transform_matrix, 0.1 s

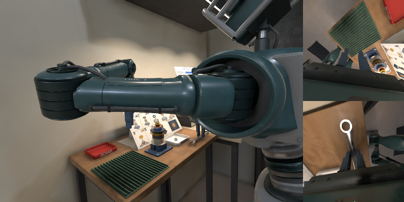R 346 -243 905, -1 -1 -100, -100 0 1, 17. L 403 214 1072, 0 -1 -100, 65 -76 1, 30. Base. Camera -59 558 1227, 70 -71 -13, -72 -70 -6
right matrix: 0.004 -1.000 -0.010 0.346 -1.000 -0.004 -0.010 -0.243 0.010 0.010 -1.000 0.905; gripper: 0.017
left matrix: 0.757 0.654 0.004 0.403 0.654 -0.757 -0.007 0.214 -0.002 0.008 -1.000 1.072; gripper: 0.030
base: 0.000 0.000 0.000

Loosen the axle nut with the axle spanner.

right matrix: 0.003 -1.000 -0.009 0.346 -1.000 -0.003 -0.009 -0.243 0.009 0.009 -1.000 0.895; gripper: 0.009
left matrix: 0.757 0.654 0.004 0.403 0.654 -0.757 -0.007 0.214 -0.002 0.008 -1.000 1.073
